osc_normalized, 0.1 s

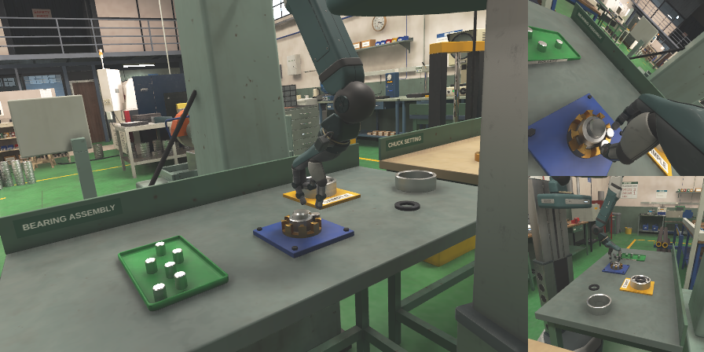R 358 146 75, 0 0 -100, 92 40 0, 17, tips 15 24 125, 16 69 125, 6 43 73. Base. Camera -348 425 318, 94 -24 -23, -27 -96 -9

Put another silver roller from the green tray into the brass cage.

[-0.008, 0.126, 0.017, 0.000, -0.004, 0.097, 0.64, 0.000, 0.000, 0.000, 0.000, 0.000, 0.000, 0.000, 0.000, 0.000, 0.000, 0.000, 0.000]
